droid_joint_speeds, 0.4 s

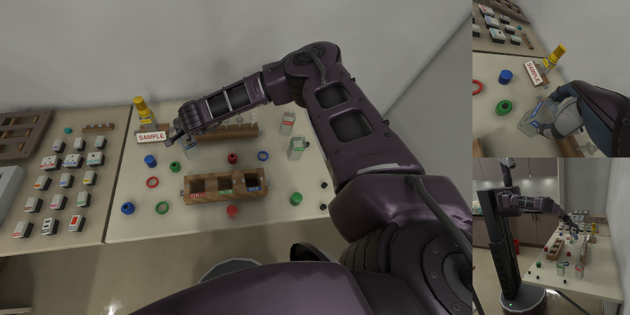R joints 87 21 -117 93 -137 48 -98, 552 1 133, 0 0 -100, 96 29 0, 38, tips 13 14 105, 20 64 105, 6 64 105, -8 34 49, -18 34 44. Torso joints 771. Base. Head -19 58. Camera 118 -23 658, 51 -17 -84, -32 -95 0

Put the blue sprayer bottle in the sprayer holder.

[0.06, 0.60, -0.01, 1.01, -0.36, 0.71, 0.65, 0.71, 0.001, 0.017, -0.010, -0.001, -0.009, -0.003, -0.001, -0.010, -0.006, 0.000, 0.001, -0.002, 0.000, 0.000, 0.000, 0.000, 0.000, 0.000, 0.000, 0.00, 0.00]
